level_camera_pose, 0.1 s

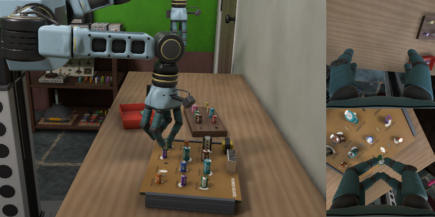R 0 369 793, -5 100 -5, -71 -7 -70, 8, tips 19 -11 129, 19 13 130, -19 5 127, -19 -5 127. L 64 247 1475, 0 100 0, 8 0 -100, 112, tips 19 66 131, 19 -66 131, -19 -66 131, -19 66 131. Base. Camera 480, 1 35 94, 100 -2 0
R500592448495600495429493430008t500500500i500500500m500500500r500500500 L516562619500600500508500400112t500500500i500500500m500500500r500500500 B500500500

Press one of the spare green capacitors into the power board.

R499600447494600495429492430000t500527483i500456462m500466470r500534471
